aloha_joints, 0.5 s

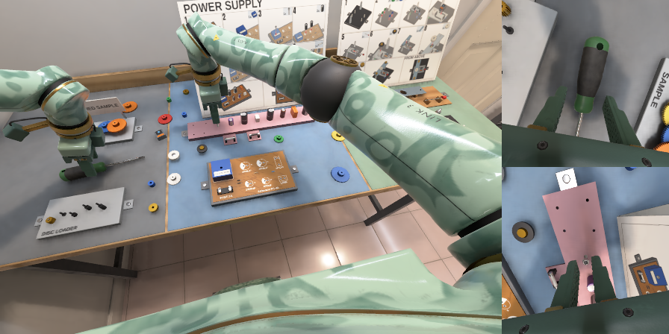R joints 90 -4 -80 43 -140 110 -79, 612 -4 54, -1 0 -100, 100 -1 -1, 18. L joints -58 144 40 93 -107 82 123, 526 333 37, -4 33 -94, 99 13 0, 48. Torso joints 264. Base. Head -12 58. Camera 165 -14 462, 52 -11 -85, -21 -98 0
[-1.013, 2.521, 0.704, 1.618, -1.875, 1.440, 2.153, 0.44, 1.579, -0.071, -1.389, 0.742, -2.445, 1.912, -1.377, 0.16, 0.264, 0.000, 0.000, 0.000, -0.214, 1.008]

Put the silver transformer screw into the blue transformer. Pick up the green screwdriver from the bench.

[-1.052, 2.531, 0.704, 1.597, -1.881, 1.410, 2.173, 0.44, 1.547, -0.059, -1.386, 0.747, -2.445, 1.872, -1.366, 0.16, 0.264, 0.000, 0.000, 0.000, -0.213, 1.007]
